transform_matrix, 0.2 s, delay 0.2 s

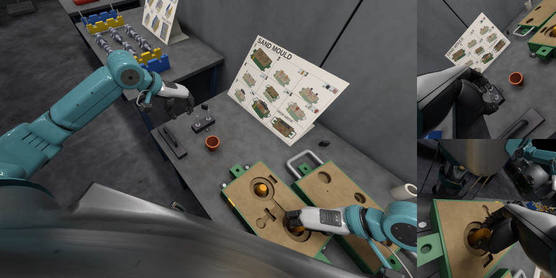R 232 -215 91, 1 0 -100, 1 100 0, 22, tips 15 28 124, 24 65 125, 6 65 125. L 440 229 201, 0 0 -100, -76 65 0, 36, tips 15 -21 124, 24 -72 125, 6 -72 125. Base. Camera 99 21 628, 52 17 -84, 30 -95 0
right matrix: -1.000 0.011 0.009 0.232 0.011 1.000 -0.002 -0.215 -0.009 -0.002 -1.000 0.091; gripper: 0.022; thumb: 0.015 0.028 0.124; index: 0.024 0.065 0.125; middle: 0.006 0.065 0.125
left matrix: -0.649 -0.761 0.002 0.440 -0.761 0.649 -0.001 0.229 -0.001 -0.003 -1.000 0.201; gripper: 0.036; thumb: 0.015 -0.021 0.124; index: 0.024 -0.072 0.125; middle: 0.006 -0.072 0.125
base: 0.000 0.000 0.000

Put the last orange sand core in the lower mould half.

right matrix: -1.000 0.011 0.012 0.232 0.011 1.000 -0.002 -0.214 -0.012 -0.002 -1.000 0.083; gripper: 0.008; thumb: 0.017 0.046 0.118; index: 0.022 0.055 0.122; middle: 0.006 0.056 0.122
left matrix: -0.649 -0.761 0.003 0.440 -0.761 0.649 -0.001 0.229 -0.001 -0.003 -1.000 0.201; thumb: 0.015 -0.021 0.125; index: 0.024 -0.073 0.126
